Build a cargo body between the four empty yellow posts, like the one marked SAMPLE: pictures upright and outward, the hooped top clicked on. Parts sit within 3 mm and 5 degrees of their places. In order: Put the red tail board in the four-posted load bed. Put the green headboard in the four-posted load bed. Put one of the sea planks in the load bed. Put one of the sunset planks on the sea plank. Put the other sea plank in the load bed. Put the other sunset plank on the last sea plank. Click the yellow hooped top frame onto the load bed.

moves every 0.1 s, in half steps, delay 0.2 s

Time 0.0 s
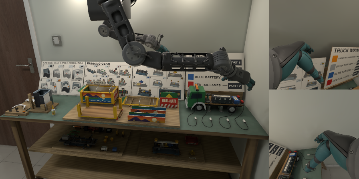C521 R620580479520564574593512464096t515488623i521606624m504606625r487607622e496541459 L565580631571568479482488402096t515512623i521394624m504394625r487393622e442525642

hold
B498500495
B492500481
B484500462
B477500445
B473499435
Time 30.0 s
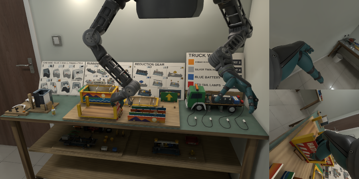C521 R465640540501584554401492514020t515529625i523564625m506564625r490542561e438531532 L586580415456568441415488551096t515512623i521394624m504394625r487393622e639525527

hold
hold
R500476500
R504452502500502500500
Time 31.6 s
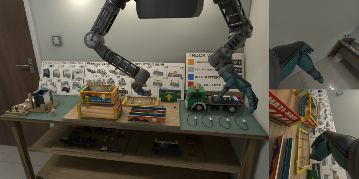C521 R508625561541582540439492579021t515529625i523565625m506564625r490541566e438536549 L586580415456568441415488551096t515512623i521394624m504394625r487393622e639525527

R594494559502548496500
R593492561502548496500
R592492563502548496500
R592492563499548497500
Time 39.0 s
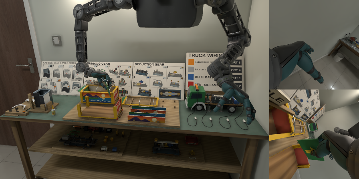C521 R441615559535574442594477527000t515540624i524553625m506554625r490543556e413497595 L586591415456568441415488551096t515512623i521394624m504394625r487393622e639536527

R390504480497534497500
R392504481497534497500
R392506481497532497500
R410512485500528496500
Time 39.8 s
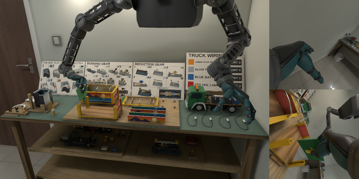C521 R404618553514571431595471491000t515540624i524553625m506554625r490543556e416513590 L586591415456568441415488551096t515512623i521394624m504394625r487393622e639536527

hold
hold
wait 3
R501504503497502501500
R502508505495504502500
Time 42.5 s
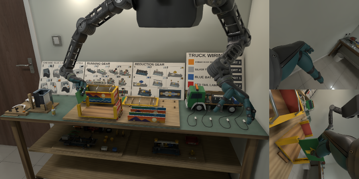C521 R403623554511571431596474489000t516539624i524553626m505553625r490543556e417517588 L586591415456568441415488551096t515512623i521394624m504394625r487393622e639536527

R499500502502504505500
R499500502501504507500
R504502500504504515500
R511504496505500522500
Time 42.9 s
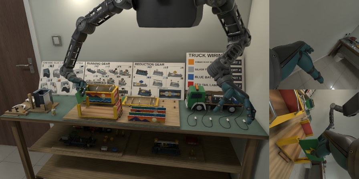C521 R403623554508573432596476487000t516540624i524553626m505553625r490543556e416514590 L586591415456568441415488551096t515512623i521394624m504394625r487393622e639536527

R512502497506500525500
R513502495504500520500
R508500497503500512500
hold
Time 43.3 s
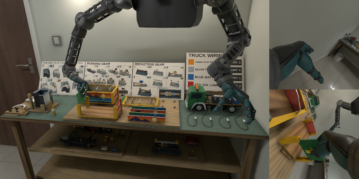C521 R405624554497576435598491485000t516539625i524553626m505553625r490543556e414505593 L586591415456568441415488551096t515512623i521394624m504394625r487393622e639536527

hold
hold
R501504498502500501500t504520492i497488494m500491495
R501510498504500502500
R501524498
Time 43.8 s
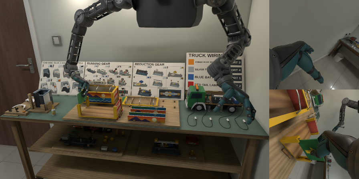C521 R405624553495576435599495485000t516539625i524553626m505553625r490543556e414504594 L586591415456568441415488551096t515512623i521394624m504394625r487393622e639536527

R500538500
R500552500
R500558500
R500558500
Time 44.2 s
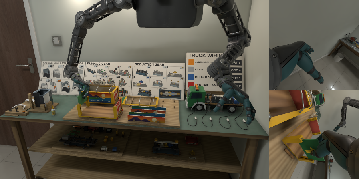C521 R406630553494577437599496485000t516539625i524553625m506553625r490543556e416511592 L586591415456568441415488551096t515512623i521394624m504394625r487393622e639536527

R499550502t503516494i497491496m499494497
R499530502t501505498i499497499m500498499
R499512502t500499500i500501500m500501500
Rt500497500i500503500m500503500
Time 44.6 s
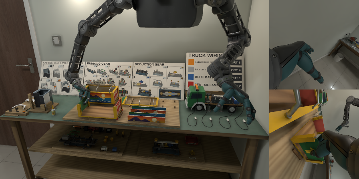C521 R405641553494577436599495486000t516539625i524553625m506553625r490543556e420523587 L586591415456568441415488551096t515512623i521394624m504394625r487393622e639536527

Rt501495500i500505500m500505500
Rt500490500i501511500m500510500r500498504
Rt500492500i500509500m500508500r500497506
Rt499496500i499505500r500498507
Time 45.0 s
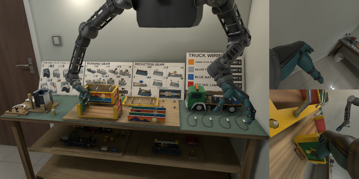C521 R405641553494577437599496485007t516535625i524557626m506558625r490543556e421523587 L586591415456568441415488551096t515512623i521394624m504394625r487393622e639536527

Ri499501500r500499506
hold
Rr500500503
hold
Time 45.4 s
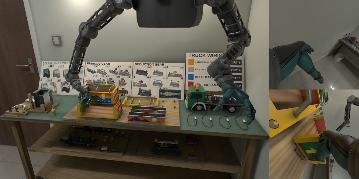C521 R405641553494577437599496485020t515529625i524565626m506564625r490540564e421523587 L586591415456568441415488551096t515512623i521394624m504394625r487393622e639536527

hold
R500474500
R503446499500498500500
R515418500500490500500
R538412498500480500500
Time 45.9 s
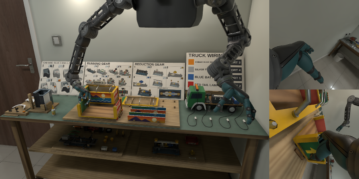C521 R406638553494577437599496485020t515529625i524565626m506564625r490540566e418517590 L587591415456568441415488551096t515512623i521394624m504394625r487393622e639536527

R572432496498466499500
R598462497496454498500
R613484495495446497500
R614492496496446498500
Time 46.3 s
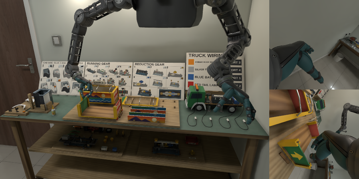C521 R416624553504577436600496502020t515529625i524565626m506564625r490540566e413501594 L586591415456568441415488551096t515512623i521394624m504394625r487393622e639536527

R613496495496446498500
R614500496497448497500
R615504494497448497500
R614508496499448497500
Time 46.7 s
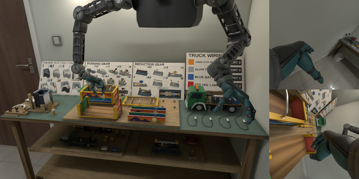C521 R440622552528575440592496539020t515529625i524565626m506564625r490540566e413500594 L586591415456568441415488551096t515512623i521394624m504394625r487393622e639536527

R614510496499450497500e500536476
R614512496499452497500
R614516496499452497500
R614518496499452497500
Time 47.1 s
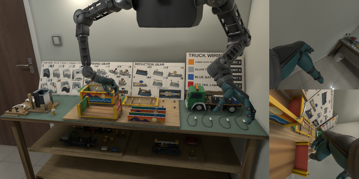C521 R464624552549574453573495568020t515529625i524565626m506564625r490540566e413507589 L586591415456568441415488551096t515512623i521394624m504394625r487393622e639537527

R614522496499454497500
R614524496499454497500
R616524497499454497500
R614526496499456497500
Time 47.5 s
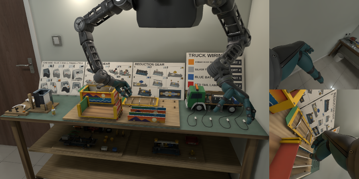C521 R488628551563572471547495588020t515529625i524565626m506564625r490540566e417522581 L586591415456568441415488551096t515512623i521394624m504394625r487393622e639537527

R601536496501462498500
R580548498501468498500
R551554499500480500500
R526550501500490500500
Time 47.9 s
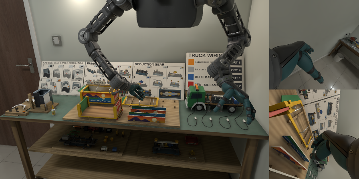C521 R510634551570571490519495598020t515529625i524565626m506564625r490540566e426538568 L586591415456568441415488551096t515512623i521394624m504394625r487393622e639537527

R506532501
hold
R498502499
R500500500
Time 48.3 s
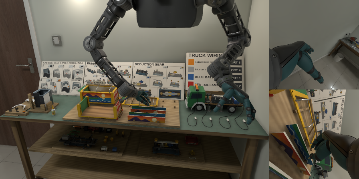C521 R515642551570571495512495599020t515529625i524565626m506564625r490540566e431543565 L586591415456568441415488551096t515512623i521394624m504394625r487393622e639537527

hold
hold
R502520501502500501500
R502540501
R504548502503500499500
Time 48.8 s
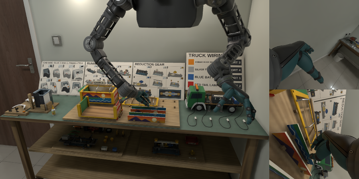C521 R515643551570571495512495599020t515529625i524565626m506564625r490540566e432543564 L586591415456568441415488551096t515512623i521394624m504394625r487393622e639537527

R502542501
R500528500
hold
hold
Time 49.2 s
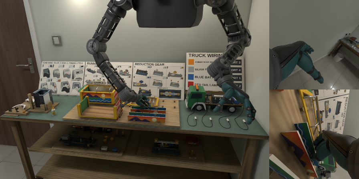C521 R515652551571571496512493599020t515529625i524565626m506564625r490540566e438548562 L586591415456568441415488551096t515512623i521394624m504394625r487393622e639537527

Rt500506500i500494500m500495500
hold
Ri500494500m500495500
Rt500505500i500494500m500495500
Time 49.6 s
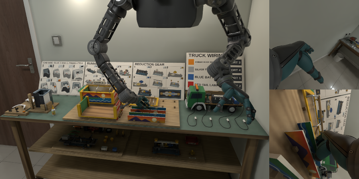C521 R515652551570571496512493599015t515532625i524562626m506562625r490540566e438548562 L586591415456568441415488551096t515512623i521394624m504394625r487393622e639537527

Rt500505500i500494500m500495500
Rt500505500i500494500m500495500
Rt500505500i500495500m500495500
Rt500502499i499497499m500499500
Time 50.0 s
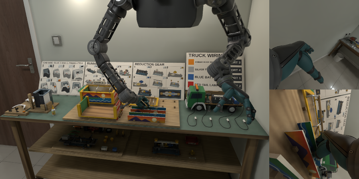C521 R515652551570571496512493599003t515538625i524555626m506556625r490540566e438548562 L586591415456568441415488551096t515512623i521394624m504394625r487393622e639537527

Rt501508497i499495498m500498498r500500499
Rt501513495i498494497m500496497r500500497
Rt502515495i498492497m500494497
Rr500500497
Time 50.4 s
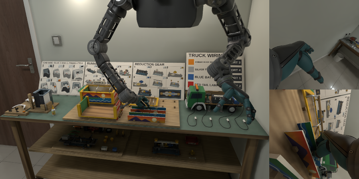C521 R515652551570571496512493599000t515538625i524553626m506555625r490540566e438548562 L586591415456568441415488551096t515512623i521394624m504394625r487393622e639537527

R500486500r500500497
R500462500m499494497
R496430500500502500500r500500497e455464512
R488404501503506499500
